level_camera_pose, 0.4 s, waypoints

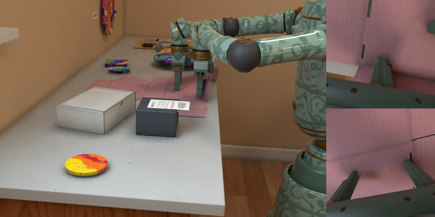R 70 420 1534, 0 100 0, 11 0 99, 96. L 141 412 1399, 0 100 0, 10 0 99, 0. Base. Camera 1285, 1 32 95, 100 -3 0
R517605634500600500511500599096 L535603600500600500510500599000 B500500500

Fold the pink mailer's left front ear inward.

R517608634500600500511500599096 L525603587500600500510500600000
